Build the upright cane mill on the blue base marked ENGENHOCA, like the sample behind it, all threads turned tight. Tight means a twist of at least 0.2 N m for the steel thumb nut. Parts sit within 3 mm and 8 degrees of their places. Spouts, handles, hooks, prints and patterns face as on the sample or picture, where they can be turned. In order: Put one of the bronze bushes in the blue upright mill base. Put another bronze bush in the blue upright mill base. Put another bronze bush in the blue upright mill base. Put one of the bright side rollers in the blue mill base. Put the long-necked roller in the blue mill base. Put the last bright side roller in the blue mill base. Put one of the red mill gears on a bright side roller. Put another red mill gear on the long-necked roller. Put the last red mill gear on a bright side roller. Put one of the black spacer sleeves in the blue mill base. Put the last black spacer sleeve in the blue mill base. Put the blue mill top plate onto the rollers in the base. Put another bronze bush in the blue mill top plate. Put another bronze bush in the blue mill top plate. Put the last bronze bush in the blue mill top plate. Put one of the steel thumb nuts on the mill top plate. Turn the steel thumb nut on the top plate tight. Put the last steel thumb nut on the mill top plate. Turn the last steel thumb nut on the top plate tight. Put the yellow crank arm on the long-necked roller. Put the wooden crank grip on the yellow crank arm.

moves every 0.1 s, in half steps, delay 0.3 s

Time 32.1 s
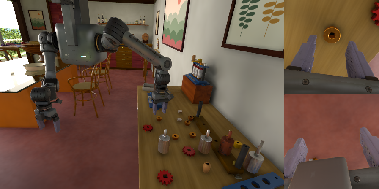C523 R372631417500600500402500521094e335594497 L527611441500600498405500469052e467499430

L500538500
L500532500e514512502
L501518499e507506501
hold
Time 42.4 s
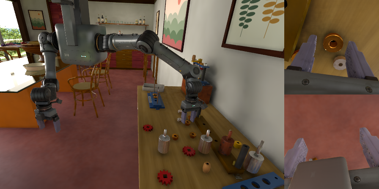C523 R372631417500600500402500521094e335594497 L569619432500600498405500469051e505511451

hold
hold
hold
hold
hold
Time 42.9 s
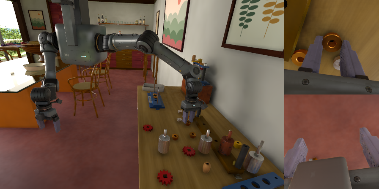C523 R372631417500600500402500521094e335594497 L569619432500600498405500469032e505511451

L499476504
L493450513
L480438533e474442487
L465438555e461438480
L457444569e455440480
L453448574e458452483
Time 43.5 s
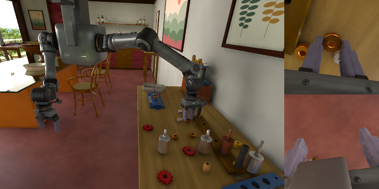C523 R372631417500600500402500521094e335594497 L568614434501600498405500469032e503507450

L453450577e460460484
L453452577e464464488
L452452578
L452452578
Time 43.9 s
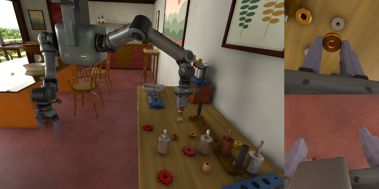C523 R372631417500600500402500521094e335594497 L559601448501600497405500469032e494494446

L453450577
L453450577
L453452577
L453454577
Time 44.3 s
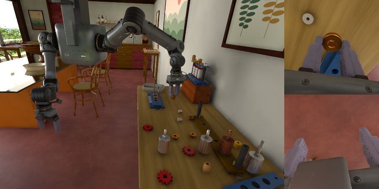C523 R372631417500600500402500521094e335594497 L549590465501600497405500469032e486486444

L452460578
L452476578
L462524561
L475572542
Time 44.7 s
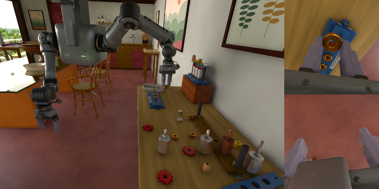C523 R372631417500600500402500521094e335594497 L538579482501600497405500469032e482481444

L483594530
L487598523
L489594517
L492586512
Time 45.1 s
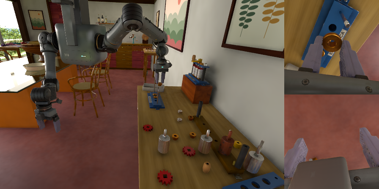C523 R372631417500600500402500521094e335594497 L530584495500600498405499469032e486484445

L496566504
L499544501
L500522500
hold
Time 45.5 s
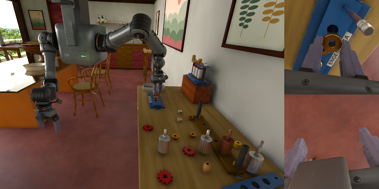C523 R372631417500600500402500521094e335594497 L527605499500600498405499469032e496494448

hold
hold
L499500499
L501504496
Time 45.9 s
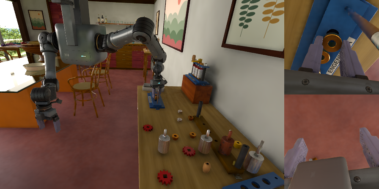C523 R372631417500600500402500521094e335594497 L527611499500600498405500469032e499496449

L500508494e502494504
L500508497e501496501
L500508500e501502499
L500508500e503506500
L500508500e503504500
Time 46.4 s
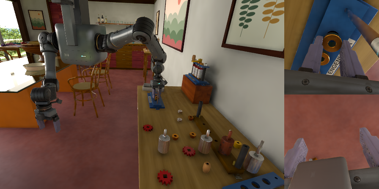C523 R372631417500600500402500521094e335594497 L527612499500600498405500469032e499496450

L500510500e506500505
L500510500e504502504
L500510500
L500512500
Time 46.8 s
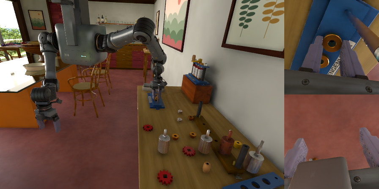C523 R372631417500600500402500521094e335594497 L527614499500600498405500469032e499497450

L500514500
L500512500
hold
hold
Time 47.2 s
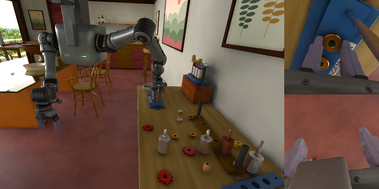C523 R372631417500600500402500521094e335594497 L527615499500600498405500469032e500497450

L500504500
L500500500500500500511
hold
L500498500
hold
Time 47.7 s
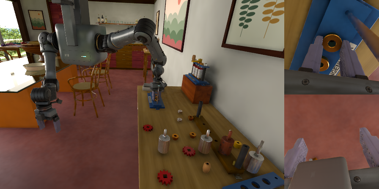C523 R372631417500600500402500521094e335594497 L527616499500600498405500469032e500498450

hold
hold
hold
hold
L500476497
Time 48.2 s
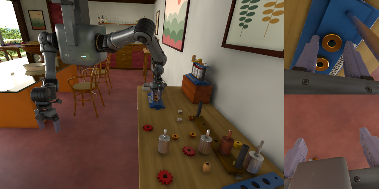C523 R372631417500600500402500521094e335594497 L527615499500600498405500469043e500497450

L500448492
L499426480
L499410469500500500493
L499404463
L499406458
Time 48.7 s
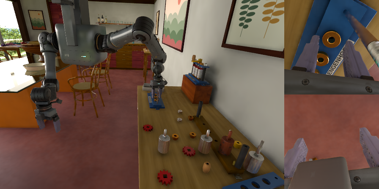C523 R372631417500600500402500521094e335594497 L527610498500600498405500469043e497495449

L498412449
L498424438
L499456419
L500484401
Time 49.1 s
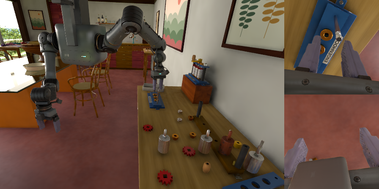C523 R372631417500600500402500521094e335594497 L527589490501600498405500469036e483484443

L499498395e450490486
L499502395
L499502395
L499502395
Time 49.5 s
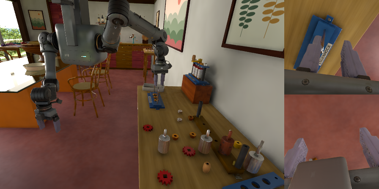C523 R372631417500600500402500521094e335594497 L527578473501600498405500469036e468479439

L498500397
L498500397
L501502397
L501502397
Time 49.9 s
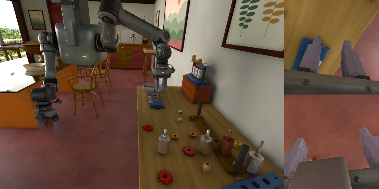C523 R372631417500600500402500521094e335594497 L527579449500600498405500469036e460478437

L499500395e509502503
L498500397
L499500398
L501500397
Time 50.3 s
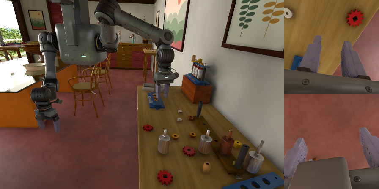C523 R372631417500600500402500521094e335594497 L526579426500600498405500469036e458480436

L499502395
L499504395
L499510398
L500518409
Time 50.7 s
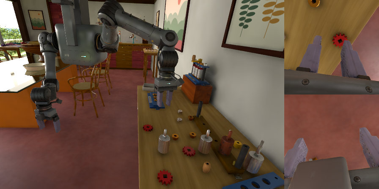C523 R372631417500600500402500521094e335594497 L526579402500600499405500469036e463482436

L501530441
L501538473
L500528492
hold
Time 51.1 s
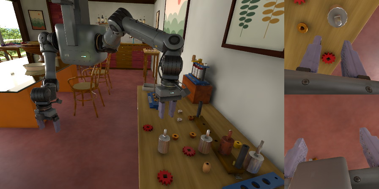C523 R372631417500600500402500521094e335594497 L526581380500600499405500469036e474491436

hold
hold
L500524500
L500546500
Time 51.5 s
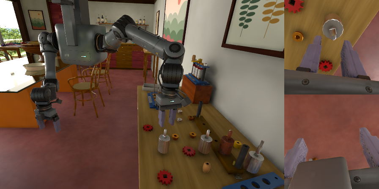C523 R372631417500600500402500521094e335594497 L526587377500600498405500469036e477496435

L501548501
L500538500
L500522500
hold
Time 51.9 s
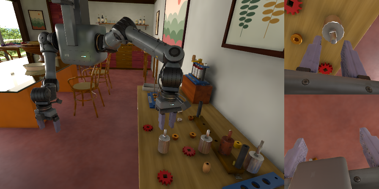C523 R372631417500600500402500521094e335594497 L526592376500600498405500469036e477499434

hold
hold
L500500500500500500464
hold
hold
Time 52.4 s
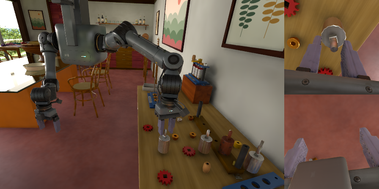C523 R372631417500600500402500521094e335594497 L526597377500600498405500469036e477502434

hold
hold
hold
hold
hold
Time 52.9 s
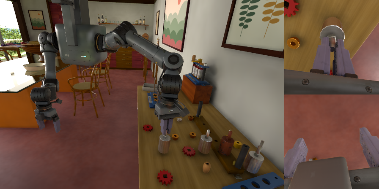C523 R372631417500600500402500521094e335594497 L526597376500600498405500469012e477502434

L502476504
L502452513500502500500
L502430527499508499500
L504418548499512499500
L505418565500514500500
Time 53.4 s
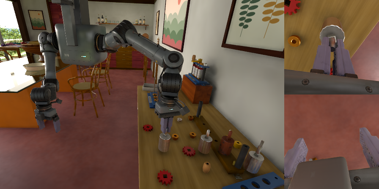C523 R371631417500600500402500521094e335594497 L526594378500600498405500469011e477501434

L505426573501516499500
L505428576501516499500e462442514
L504428575500516500500e469446518
L505430573500516500500e471452519
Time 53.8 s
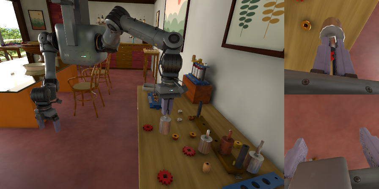C523 R371631417500600500402500521094e335594497 L527578390500600498402500478011e470488435

L505430573501516499500e472456518
L505430573500516500500e477458522
L505434571500514500500e484450532
L505450559500512500500e488456530
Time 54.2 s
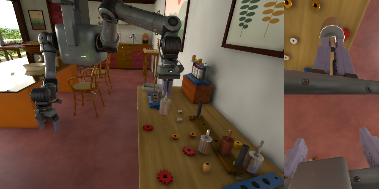C523 R372631417500600500402500521094e335594497 L528563407500600498401500490011e462476439

L504464542500510500500e491474519
L502482521e495490509
Le497496503
hold
